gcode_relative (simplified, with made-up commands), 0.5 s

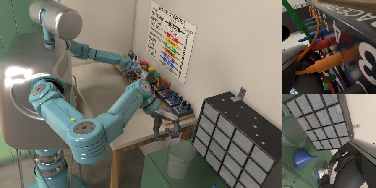R 477 -370 296, 4 -50 -87, 100 9 0, 12, tips 17 28 107, 17 66 108, 7 43 74. L 642 426 56, 84 25 -48, -30 95 -3, 13, tips 18 -26 107, 18 -65 108, 6 -43 74. Base. Camera 174 -1029 994, 22 79 -58, 98 -20 9

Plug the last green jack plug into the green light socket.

T2 G91 G1 X1.8 Y0.4 Z14.1 A0.3 B6.2 C0.1 S11.3
T2 M100 (thumb) -0.7 -2.1 -0.2
